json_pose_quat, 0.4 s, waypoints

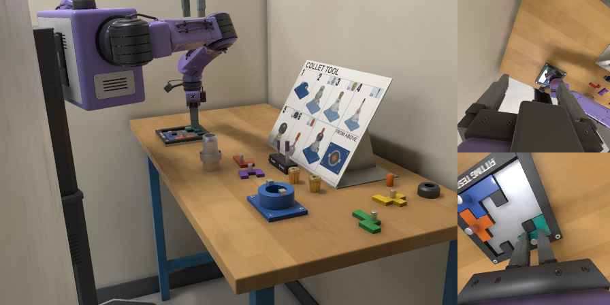R 436 108 897, 0 0 -100, 51 86 0, 19. L 541 240 1272, 0 0 -100, 0 -100 0, 94. Base. Camera -405 -1316 1333, 54 78 -32, 81 -58 -4
{"right": {"position": [0.436, 0.108, 0.897], "rotation": [0.000, -0.266, -0.964, 0.001], "gripper": 0.019}, "left": {"position": [0.541, 0.240, 1.272], "rotation": [0.001, -1.000, -0.001, -0.001], "gripper": 0.094}, "base": [0.000, 0.000, 0.000]}

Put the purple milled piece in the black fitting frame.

{"right": {"position": [0.428, 0.072, 0.937], "rotation": [0.000, -0.244, -0.970, 0.000]}}
